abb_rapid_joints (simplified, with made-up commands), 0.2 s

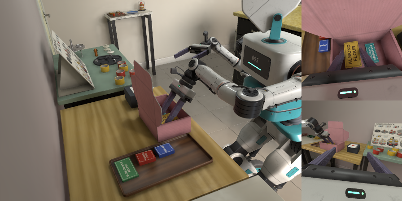R joints -29 25 70 127 -62 71 -42, 342 -402 151, 86 50 -7, 50 -86 -9, 128. L joints 90 15 -84 96 -129 95 88, 582 43 61, 62 12 -77, 19 -98 0, 62. Torso joints 210. Base. Camera 777 951 673, -13 -86 -49, -98 20 -8
T_ROB_R: MoveAbsJ [-29.4,25.2,70.0,127.5,-62.4,71.4,-41.8], v10, fine, tool0;
T_ROB_R: g_MoveTo 128.0;
T_ROB_L: MoveAbsJ [89.5,15.2,-84.5,96.1,-129.4,95.4,87.8], v10, fine, tool0;
T_ROB_L: g_MoveTo 61.8;
Set_torso [209.6];
Set_base [0.0,0.0,0.0];

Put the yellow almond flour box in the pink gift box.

T_ROB_L: MoveAbsJ [87.3,15.6,-86.1,96.3,-131.7,93.5,88.8], v150, fine, tool0;
T_ROB_L: g_MoveTo 61.5;
Set_base [0.1,0.0,0.0];
